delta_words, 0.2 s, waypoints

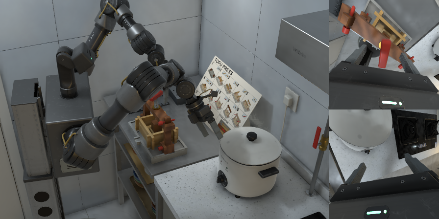R 183 1023 1326, 49 81 -31, 35 -51 -78, 110. L -35 1062 1656, 0 100 0, 76 1 -65, 94. Base. Camera 1316, 0 56 83, 100 0 0

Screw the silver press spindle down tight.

R right 0 L left 1 up 1 ccw 10 B500500500
